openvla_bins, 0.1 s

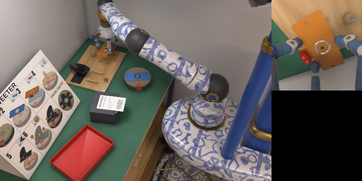R -138 -212 1610, -1 67 75, -20 -73 65, 60, tips 0 -36 145, 38 22 147, -31 14 145. Base. Camera 1946, 1 -67 -74

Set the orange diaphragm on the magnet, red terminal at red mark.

133 129 121 128 135 136 81 128 128 128 128 128 128 128 128 128 128 128 128
